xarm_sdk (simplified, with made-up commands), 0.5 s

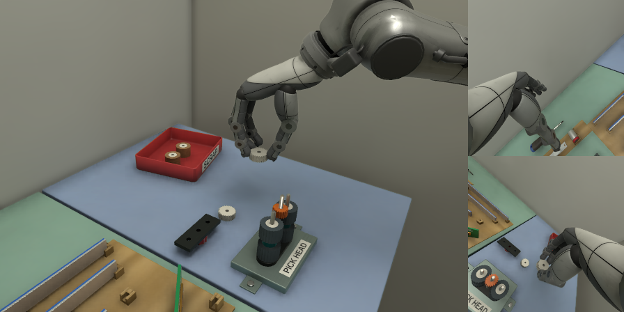R 588 -313 975, 2 1 -100, 94 33 2, 21, tips 15 32 134, 25 70 136, 6 69 135, -11 63 131. L 649 183 1101, 0 0 -100, -100 0 0, 104, tips 9 10 133, 25 -112 135, 6 -113 135, -11 -113 131. Base. Camera 302 77 1220, 58 -67 -48, -74 -67 5
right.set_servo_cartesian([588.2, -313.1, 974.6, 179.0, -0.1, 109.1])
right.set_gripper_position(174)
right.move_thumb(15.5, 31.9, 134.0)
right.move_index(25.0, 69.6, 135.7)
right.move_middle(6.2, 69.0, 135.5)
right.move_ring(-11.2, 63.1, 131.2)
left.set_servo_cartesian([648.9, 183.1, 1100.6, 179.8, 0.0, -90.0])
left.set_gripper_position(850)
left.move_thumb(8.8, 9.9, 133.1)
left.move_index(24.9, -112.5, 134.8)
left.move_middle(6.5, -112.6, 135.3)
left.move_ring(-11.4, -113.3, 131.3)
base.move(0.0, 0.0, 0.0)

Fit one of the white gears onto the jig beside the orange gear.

right.set_servo_cartesian([513.8, -287.4, 979.0, 179.1, -0.2, 101.1])
right.set_gripper_position(52)
right.move_thumb(16.0, 35.3, 133.3)
right.move_index(24.6, 67.5, 135.3)
right.move_middle(6.2, 67.4, 134.6)
right.move_ring(-11.2, 63.0, 131.3)
left.set_servo_cartesian([648.5, 183.2, 1100.8, 179.8, 0.1, -90.0])
base.move(0.1, 0.0, 0.0)
